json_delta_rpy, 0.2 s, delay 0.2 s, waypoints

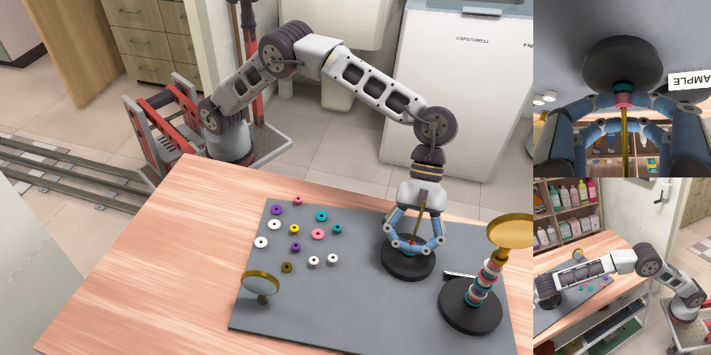R 1065 -59 914, 32 -55 -77, 87 49 1, 15, tips 18 -14 131, 18 17 131, -18 6 129, -18 -7 128. Base. Camera 1261 -529 1607, -57 41 -71, 64 76 -7

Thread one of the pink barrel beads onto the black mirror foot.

{"arm": {"position": {"x": -10.4, "y": -1.3, "z": -0.7}, "rotation": {"roll": 0.0, "pitch": 0.0, "yaw": 0.1}, "grip": 0.01, "thumb": {"thumb_x": 0.0, "thumb_y": 2.5, "thumb_z": -1.4}, "index": {"index_x": 0.0, "index_y": -5.0, "index_z": -2.0}, "middle": {"middle_x": 0.0, "middle_y": 1.2, "middle_z": 0.3}, "ring": {"ring_x": 0.0, "ring_y": -0.5, "ring_z": 0.5}}, "base": {"forward": -0.4, "left": -0.2, "turn_left": 0.0}}
